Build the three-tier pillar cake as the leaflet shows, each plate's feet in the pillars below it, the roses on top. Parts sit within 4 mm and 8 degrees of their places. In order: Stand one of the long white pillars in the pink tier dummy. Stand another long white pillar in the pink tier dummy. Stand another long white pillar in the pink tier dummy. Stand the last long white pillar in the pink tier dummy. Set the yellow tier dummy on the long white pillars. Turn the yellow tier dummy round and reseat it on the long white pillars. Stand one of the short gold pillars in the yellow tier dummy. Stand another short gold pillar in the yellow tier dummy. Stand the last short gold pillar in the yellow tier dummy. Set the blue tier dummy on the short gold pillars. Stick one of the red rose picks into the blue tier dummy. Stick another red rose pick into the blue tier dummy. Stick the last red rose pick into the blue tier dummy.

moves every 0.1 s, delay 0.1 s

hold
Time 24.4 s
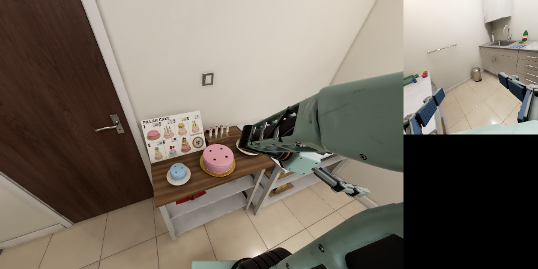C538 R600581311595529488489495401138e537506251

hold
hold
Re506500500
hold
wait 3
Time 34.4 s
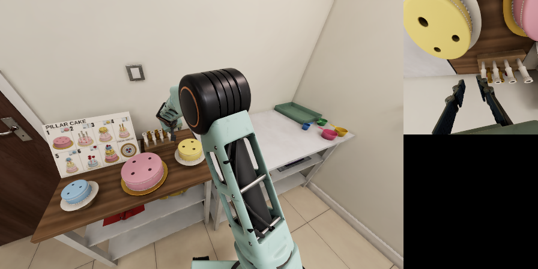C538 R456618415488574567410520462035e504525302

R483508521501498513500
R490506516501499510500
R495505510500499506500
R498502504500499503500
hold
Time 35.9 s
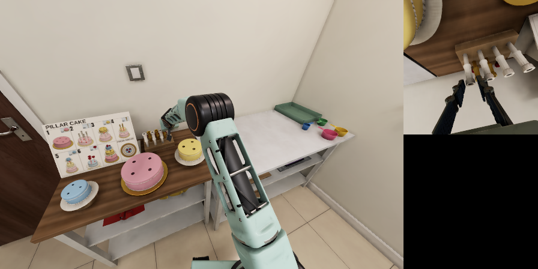C538 R442629431471569567409500460035e504540318

hold
R500500500500500500477
hold
R500500501
hold
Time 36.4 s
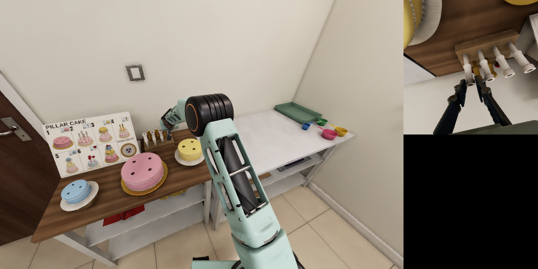C538 R442629431471569567409500460024e503541318

R500500500
hold
hold
hold
R500493500
R500484500
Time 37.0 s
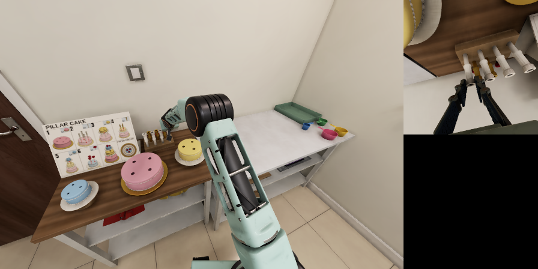C538 R442629431471569567409500460023e503541318

R500471498500499500500
R499463493500498500500
R498463480500495500500
R495470466499492500500
R494478456500489500500
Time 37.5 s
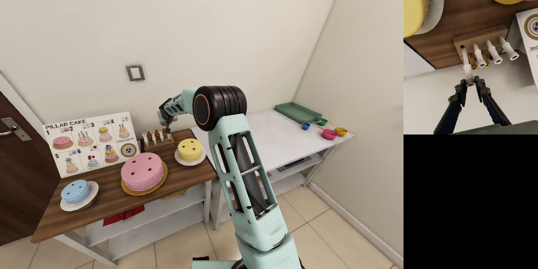C538 R441614427468568566410500456023e510533314

R493486452500488500500
R493492451499487500500
R493495449499487500500
R493496449499487500500
R492496449499487499500
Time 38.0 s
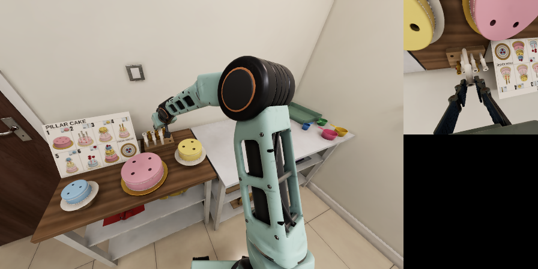C538 R438606401455568557422501438023e522520301

R492497450499487500500
R492497449499487500500
R493498451500487500500
R493499453500487500500
R494500460499489500500
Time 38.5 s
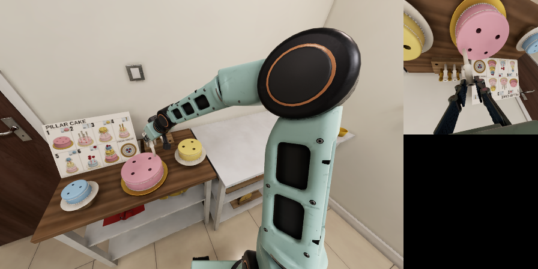C538 R435604374443569546438501421023e534514292

R496502468499491500500
R497504480499494501500
R498505489
R498504495499499500500
hold
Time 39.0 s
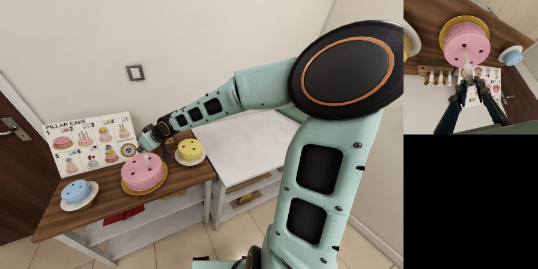C538 R433605359437568537450501414023e540514290

hold
hold
R501508500501500501500
R502518499
R501527499
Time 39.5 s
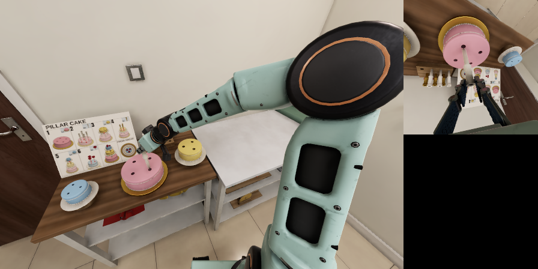C538 R433607358437569537450501413023e540514291

R500533500
R500535500
R500532500
R501523500
R501515500
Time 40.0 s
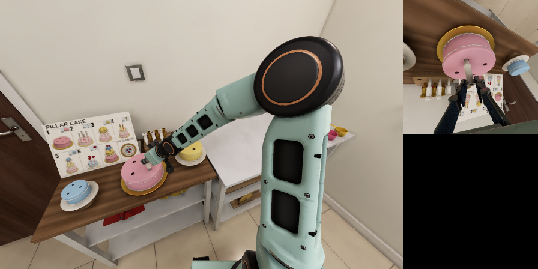C538 R433624358436568537450500413023e532517297

R501507500
R500502500
hold
hold
R500500500500500500511
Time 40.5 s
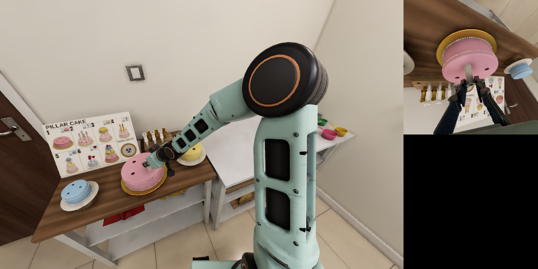C538 R433628358437568537450501413023e530518299

hold
hold
hold
hold
hold
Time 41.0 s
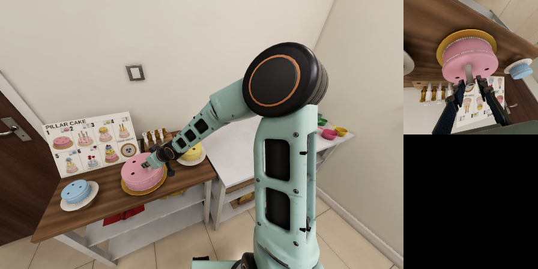C538 R433628358437568537450501413034e530518299

hold
R505494497
R512487495
R518480503500504500500
R520477516500508500500
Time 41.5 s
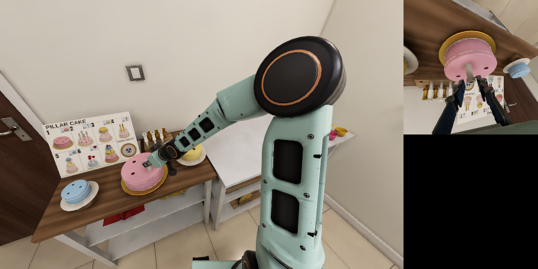C538 R437624357437568538449501414034e533517296

R511484533500512500500
R503493548500515500500
R494500552500514500500
R494502552500514500500
R494504553500515500500
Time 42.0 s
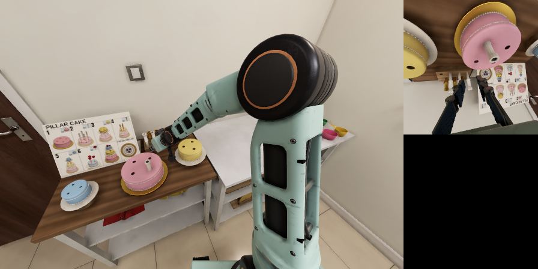C538 R440619379448568551430500428034e526515293

R492504554500515500500
R492504554501515500500
R493504553501515499500
R492503547501513499500
R494503539501511500500
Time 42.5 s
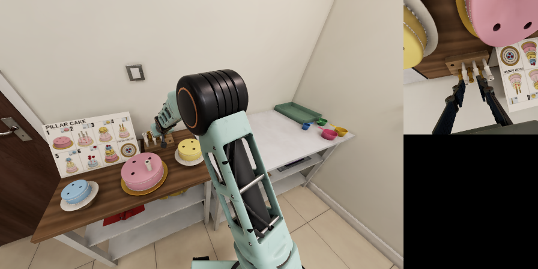C538 R436621408463569562414500449034e503525300

R496502528501508500500
R497502517501505500500
R498501509
R499500503501501500500
R500500501
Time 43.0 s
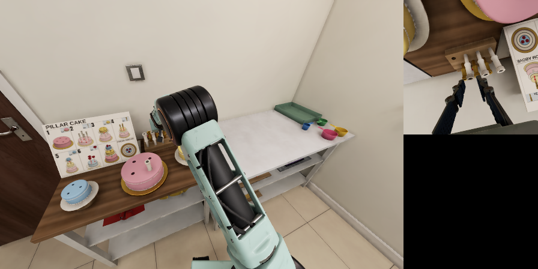C538 R434622419470569566409500459034e493533304

hold
R500501500
hold
R499502502
R497507507
R495512512
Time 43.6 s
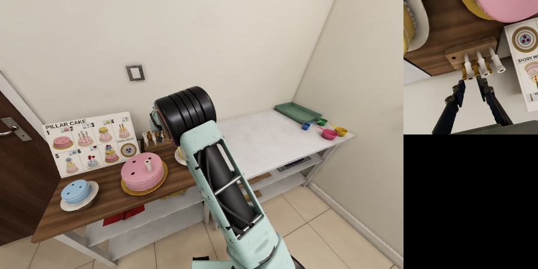C538 R434622419470568567409500459034e492534304

R493515515
R494515515
R496510510
R498505505
R499501502
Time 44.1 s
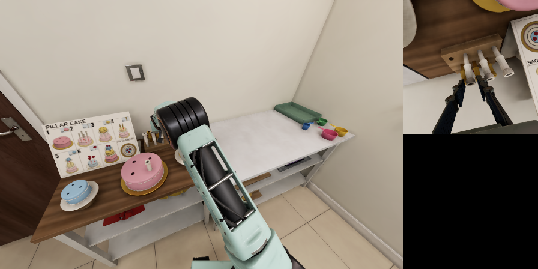C538 R431629426470569566409500459034e489542310

hold
hold
R500500500500500500478
hold
hold
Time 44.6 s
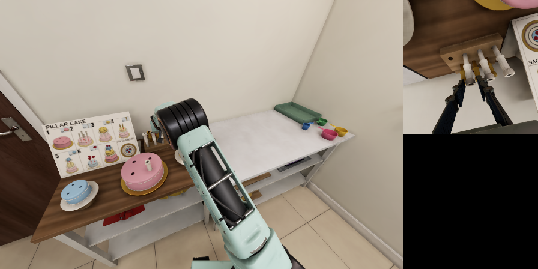C538 R430629427470568567409500459032e489542311

hold
hold
hold
hold
hold
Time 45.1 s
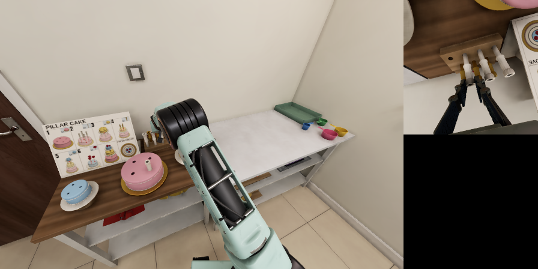C538 R430629427470568567409500459023e489542311

R500492500
R500482498
R499470491500499500500
R498464481500497500500
R496468466500494500500
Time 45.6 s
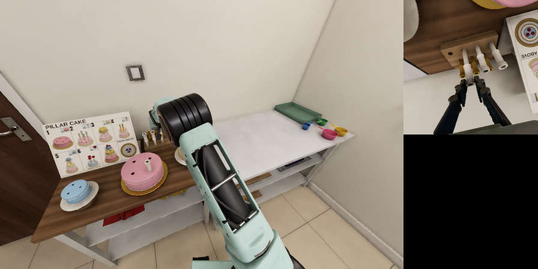C538 R430620424469568567409500458023e491538308

R496476454500491500500
R495483449500490499500
R495485447499490499500
R494487447499490500500
R495488449499491500500
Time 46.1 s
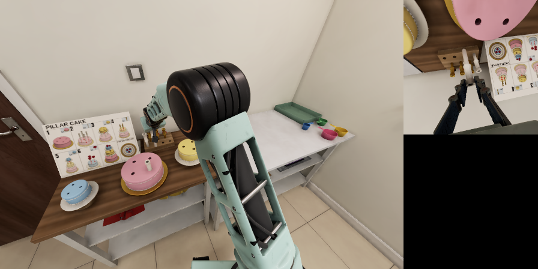C538 R428608398459568561417501444023e502522294

R495491456499492499500
R495495463499493499500
R497500476500495500500
R499503486500497500500
R499503494
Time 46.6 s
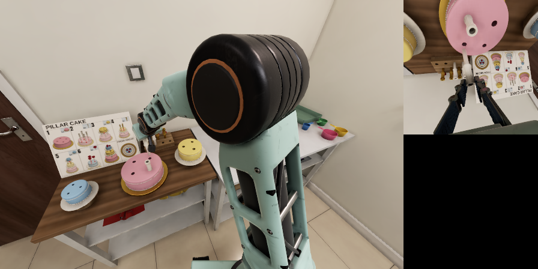C538 R426605378452568555425501434023e510514283

R499501498499499500500
hold
hold
R500509501499500500500
R500518502498500500500
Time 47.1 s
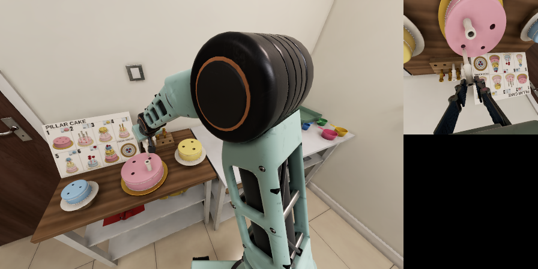C538 R426606377451569554426500433023e511514283

R500528502
R500534500
R500535499
R501532499
R500523500
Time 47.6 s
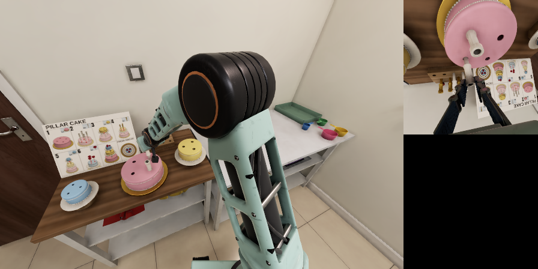C538 R426622378451569553426499433023e507518289

R500514500
R500507500
hold
hold
hold
R500500500500500500511
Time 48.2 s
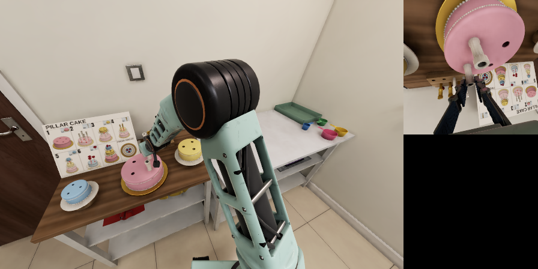C538 R426628378451569553426499433023e504520292

hold
hold
hold
hold
hold
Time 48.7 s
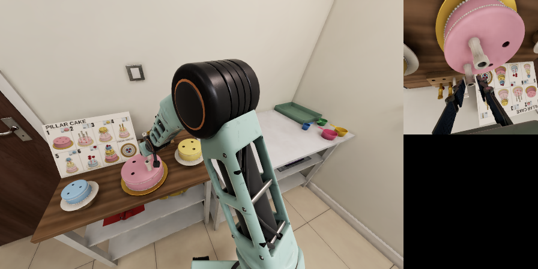C538 R426628378451569553426499433034e504520292

hold
R504495496
R508488493
R513478494501501500500
R515474501500503500500
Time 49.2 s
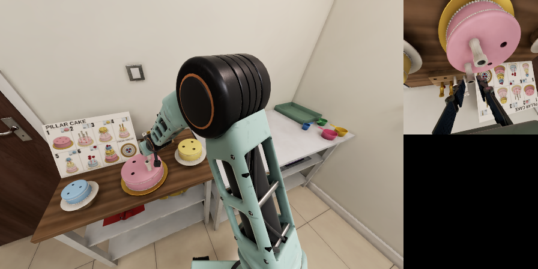C538 R429624376451569553426500433034e506518290

R508479520500505500500
R500488540500507500500
R493496550500507500500
R492499551501507500500
R491503548501506500500
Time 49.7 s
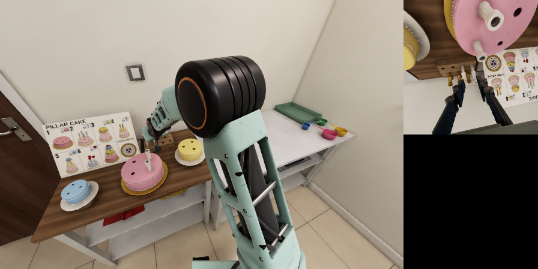C538 R430616393457569558419500441034e505519292

R489506543501505500500
R490509538501504500500
R490510528501503500500
R493509518
R495507510
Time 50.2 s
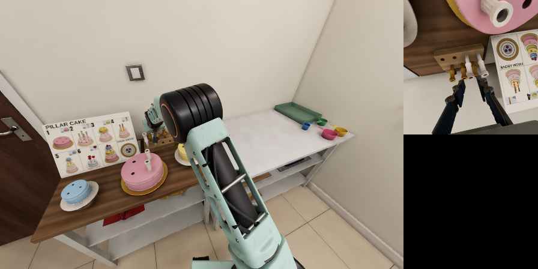C538 R424620413463569562415500448034e495532304

R498504505501500501500
hold
hold
hold
hold
R497505505
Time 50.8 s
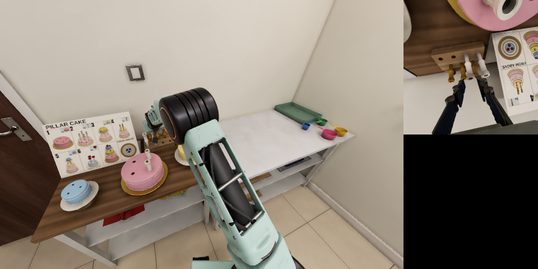C538 R423622415462569562415500448034e493534306

R494511510
R492516514
R491515514
R493511510
R496507506
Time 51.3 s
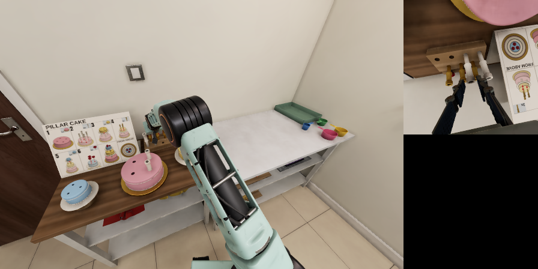C538 R420627420462569562415500448034e490541311

hold
hold
R500500499500500500478
R500500500
hold
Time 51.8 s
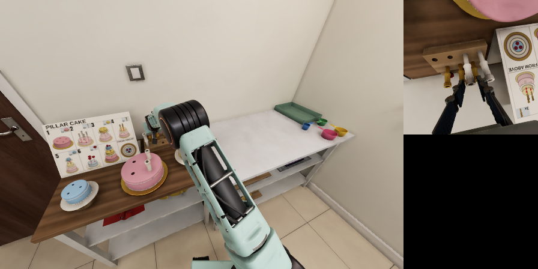C538 R419629422462569562415500448033e490543312

hold
hold
hold
hold
hold
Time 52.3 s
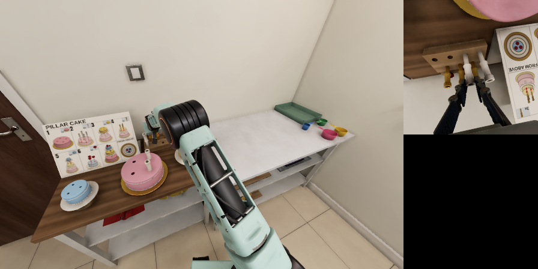C538 R419629422462569562415500448023e490543312

R500492500
R500481499
R499469493500499500500
R498462485500497500500
R497463471500494500500
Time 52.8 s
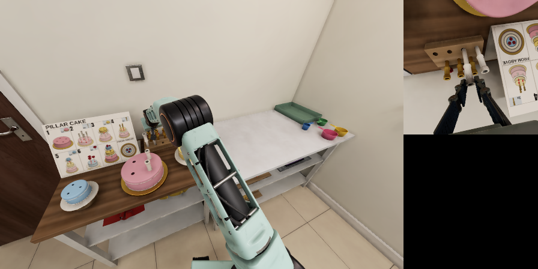C538 R419619420461568562415500447023e491540310

R497469459500491500500
R496475452500489500500
R496479450499489499500
R495482449499489499500
R494486447499488500500
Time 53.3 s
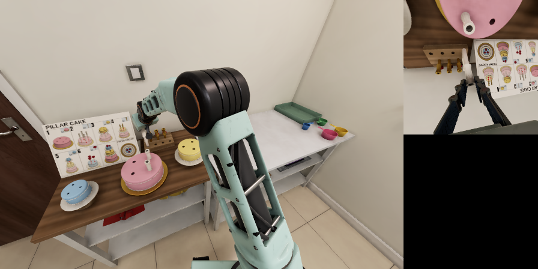C538 R417604396451568554426501433023e503524298

R495491446499488500500
R495496445499487500500
R495501446499488500500
R495504448500488499500
R495507455500490499500
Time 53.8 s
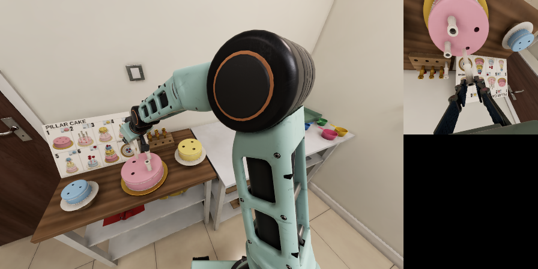C538 R415601366441568542443501418023e516514287

R496508465499492500500
R497509477499494500500
R499508488
R499506495499499500500
hold
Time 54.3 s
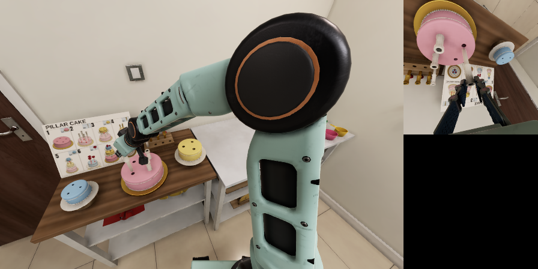C538 R414605352437569536452501412023e521512284

R500500500
hold
hold
hold
R500508501
R500518501500500501500
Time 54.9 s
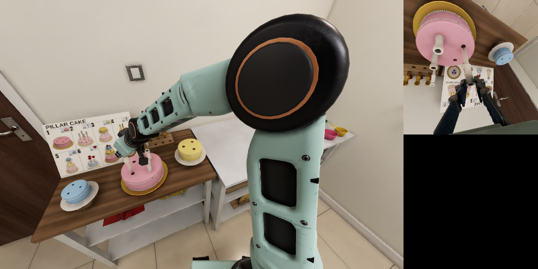C538 R414605352437569535452500412023e521512285

R500528500
R500533500
R500535500
R500533500
R501523500
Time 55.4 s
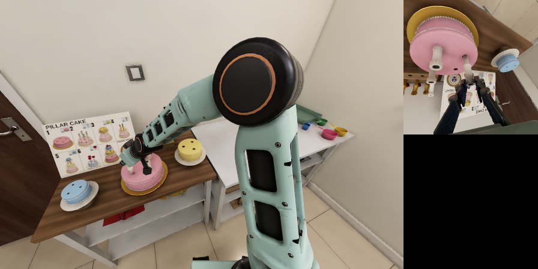C538 R413620352436568535452500412023e517517294

R501515499
R501507500
hold
hold
R500500500
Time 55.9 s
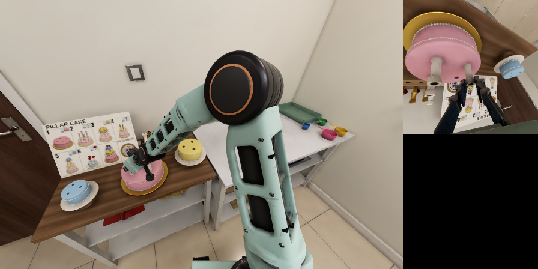C538 R414628352436568535452500412023e515520298

hold
hold
R500500500500500500511
hold
hold
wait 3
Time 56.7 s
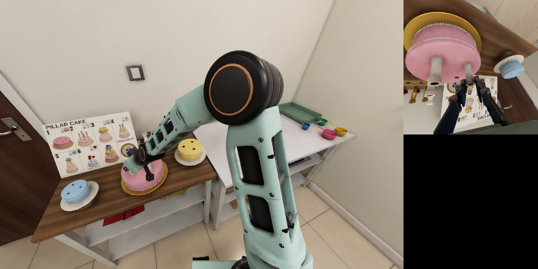C538 R414628352436568535452500412024e515520298

hold
hold
R505494497
R512487496
R518479503500503500500
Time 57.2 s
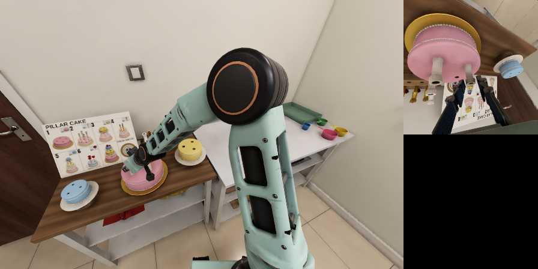C538 R415626351436568535452500412034e516519297

R520475514500507500500
R512480531500511500500
R502488547500514500500
R495496553500514499500
R493498555500514500500
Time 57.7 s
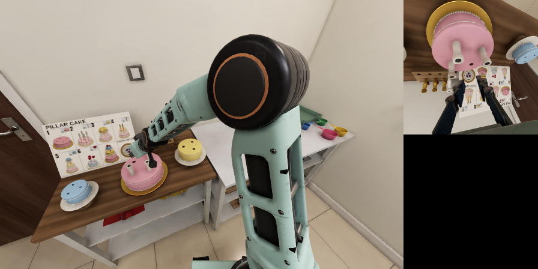C538 R421616367443568546437500422034e516515289

R492499554500514500500
R492501555501514500500
R490503552501513500500
R490506551501512500500
R490509543501509500500
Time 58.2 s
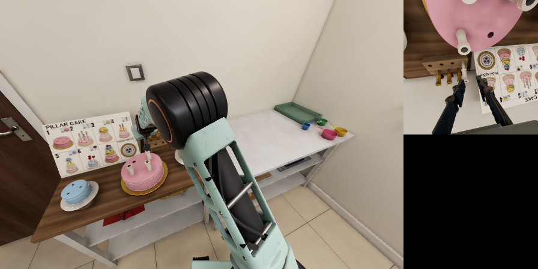C538 R416617396457569558420499441034e494525293

R491511532501507500500
R493510522
R494509513501502500500
R498505506
hold
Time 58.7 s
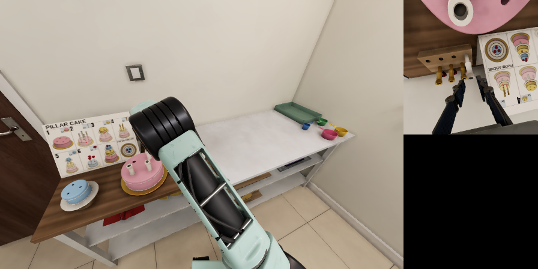C538 R412621410462569562415500448034e482537299

hold
hold
R497506505
R494512510
R492516514
R492516514
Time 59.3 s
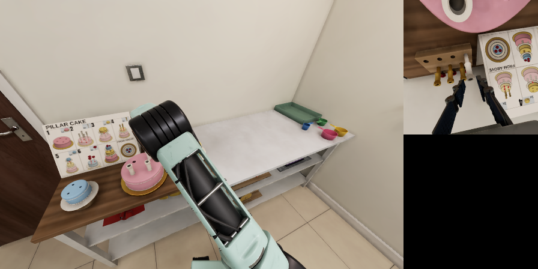C538 R411624412462569562415500448034e481541301

R494512510
R497506506
R498501502
hold
hold
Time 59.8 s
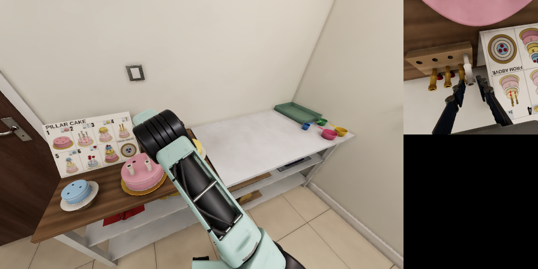C538 R408629417462569562415500448034e478547306

R500500500500500500478
hold
hold
hold
hold
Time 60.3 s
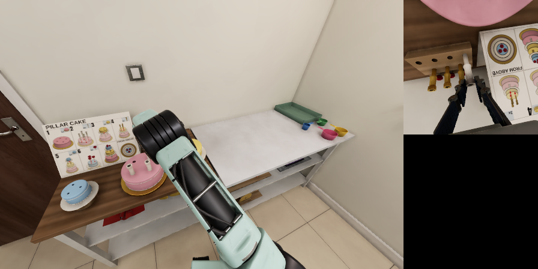C538 R408629417462569562415500448024e478547306

hold
hold
hold
R500492500
R500483500
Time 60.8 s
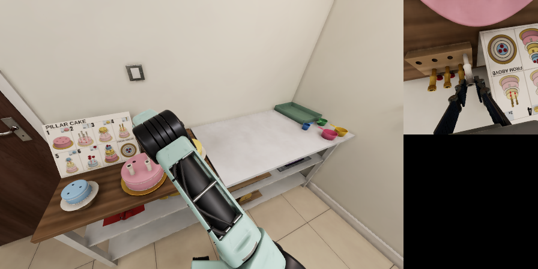C538 R408629417462569562415500448023e478547306

R500469498500499500500
R500462495500497500500
R500462486500491500500
R500471477500485500500
R500480472500482500500
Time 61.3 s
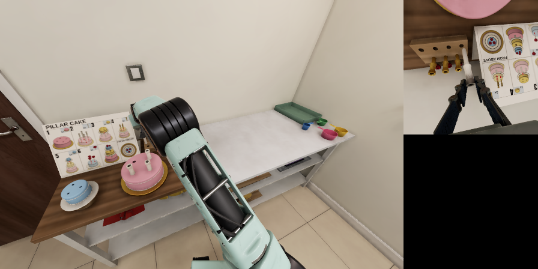C538 R408612412457568559420500440023e484539303

R499487470499482500500
R498492470499482500500
R498494470499481500500
R499495469500481500500
R499496470500481500500
